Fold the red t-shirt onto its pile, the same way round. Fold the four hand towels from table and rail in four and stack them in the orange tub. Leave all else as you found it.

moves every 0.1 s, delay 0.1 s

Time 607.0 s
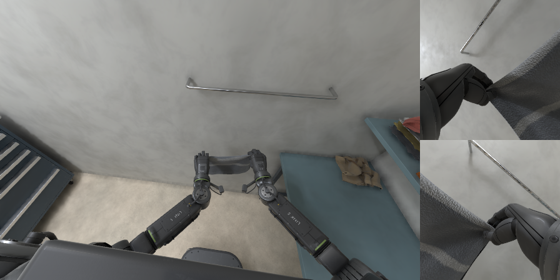C550 R549651349494564576495423564003t514535603i518550606m503550606r490549601l477545592e589620239 L497651347499564577500577436003t514465603i517450605m503450605r490456602l477454592e442627249 E507550

B502488456
B503486447
B503484440
B503482434
B504481428
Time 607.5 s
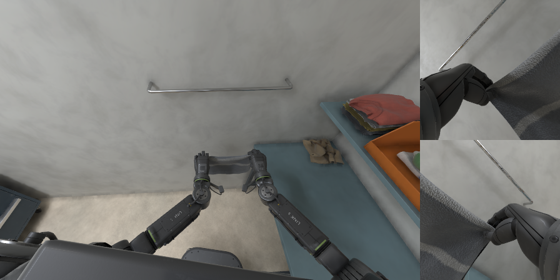C550 R549651349494564576495423564003t513535603i518550606m503550606r490549601l477545592e587620240 L497651347499564576500576436003t514465603i517450605m503450605r490456602l477454592e440627247 E507550

B504480424
B504479422
B504479421
B503479422
B503480424
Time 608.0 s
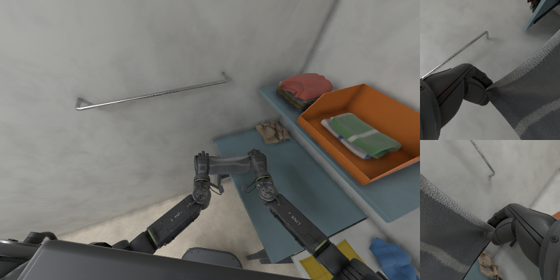C550 R549651349494564576495423564003t513535603i518550606m503550606r490549601l477545592e588620238 L497651347499564576500576436002t515465603i517450605m503451605r490456602l477454592e441627248 E507550

B504481427
B504482431
B503483437
B503485444
B502487453
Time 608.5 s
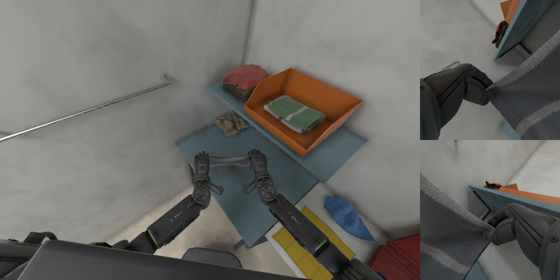C550 R549651349494564576495423564003t512535603i518550606m503550606r490549601l477545592e588620238 L496651347499564576500576436002t516465603i517450605m503451605r490456602l477454592e441627248 E507550

B502490462
B502493471
Li500509497 B501495481
B500497491
hold
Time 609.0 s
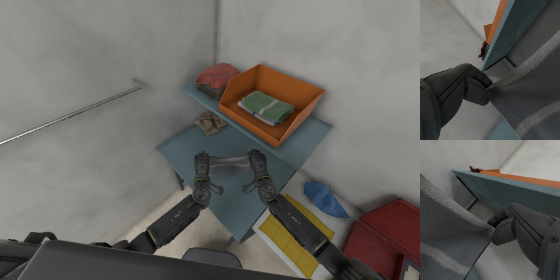C550 R549651349494564576495423564003t512535603i518550606m503550606r490549601l477545592e588620238 L496651347499564576500576436002t516465603i518450606m503451605r490456602l477454592e441627248 E507550

hold
hold
hold
hold
hold
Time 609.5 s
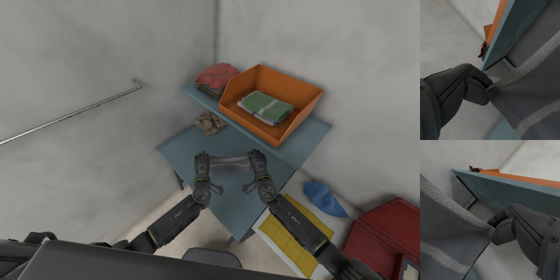C550 R549651349494564576495423564003t512535603i518550606m503550606r490549601l477545592e588620238 L497651347499564576500576436002t516465603i518450606m503451605r490456602l477454592e441627248 E507550

hold
hold
hold
hold
hold
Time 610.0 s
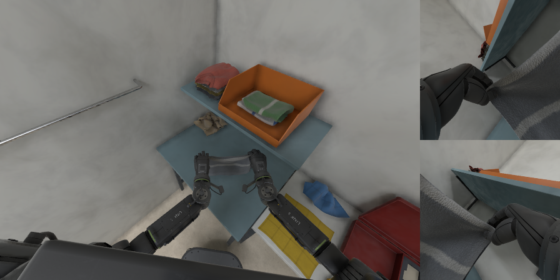C550 R549651349494564576495423564003t512535603i518550606m503550606r490549601l477545592e588620238 L497651347499564577500577436002t516465603i518450606m503451605r490456602l477454592e441627248 E507550

hold
hold
R499499504 L499500504
R498500509 L498500509
R498501517 L498501517
R497502522 L498502523
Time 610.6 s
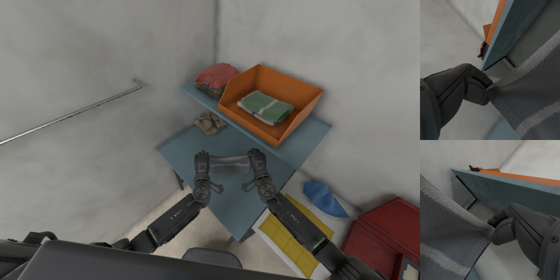C550 R548651352494564576495423564003t512535603i518550606m503550606r490549601l477545592e587620241 L496651350499564577500577436002t516465603i518450606m503451605r490456602l477454592e442627251 E507550

R497503526 L497504527
R497505527 L497505528
R498506528 L497506528
R498506528 L498506528
R498507529 L498507529
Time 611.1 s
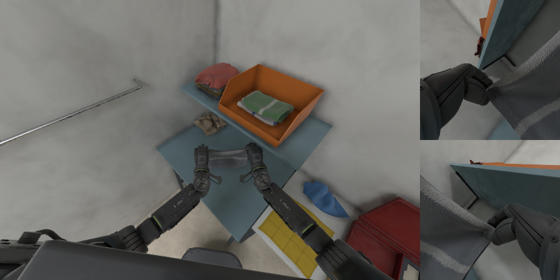C550 R548653362494564576495423564003t512535603i518550606m503550606r490549601l477545592e583620248 L496654360499564577500577436002t516465603i518450606m503451605r490456602l477454592e444626257 E507550

R497509529 L498508530
R498511528 L498510528
R498513523 L498512523
R499516510 L499516510
R500519497 L500520497
